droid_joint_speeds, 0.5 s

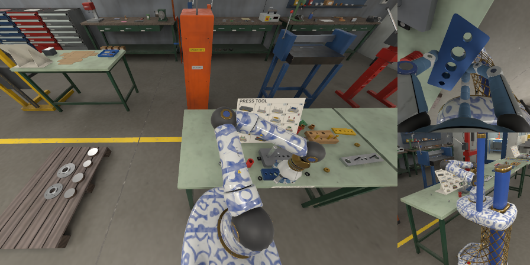R joints -17 71 -93 134 74 79 64, 267 -244 952, 0 0 -100, -100 0 0, 36, tips 0 -57 146, 7 8 143, -6 8 143. Torso joints 583. Base. Head 0 50. Camera 18 152 1603, 65 0 -76, 0 -100 0

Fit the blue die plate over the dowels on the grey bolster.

[-0.02, -0.05, -0.09, -0.04, -0.10, 0.05, 0.05, 0.85, 0.000, 0.000, 0.000, 0.002, -0.001, 0.000, 0.000, 0.000, 0.000, 0.000, 0.000, 0.000, 0.000, 0.00, 0.00]
